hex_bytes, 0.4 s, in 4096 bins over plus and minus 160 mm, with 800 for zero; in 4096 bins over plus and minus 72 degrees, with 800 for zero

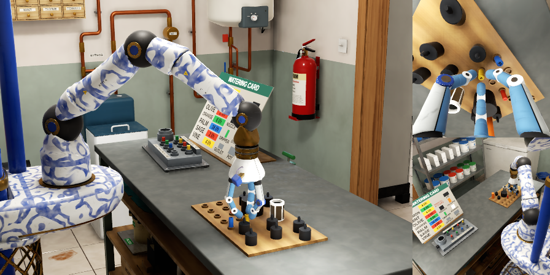R 95 574 1441, 0 100 1, -65 0 76, 20, tips 0 -18 146, 16 9 147, -16 9 147. Base. Camera 620, 0 25 97, 100 2 0

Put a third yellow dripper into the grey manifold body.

80180284D800800800F3C8008528017B27D37FD8437DA802800800800
